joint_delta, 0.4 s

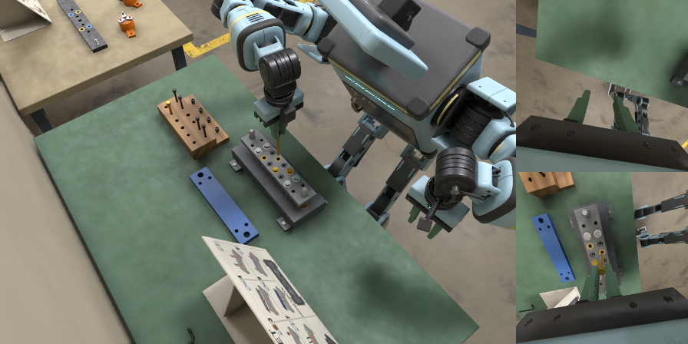R joints 154 22 -96 98 -59 93 -9, 451 -61 213, 0 -1 -100, -99 10 0, 12. L joints 145 73 -85 126 112 -108 57, 371 333 172, 0 1 -100, 0 -100 -1, 42. Torso joints 342. Base. Camera 916 437 1028, -35 -44 -82, -76 65 -3

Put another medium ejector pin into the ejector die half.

R488503494516487484508488
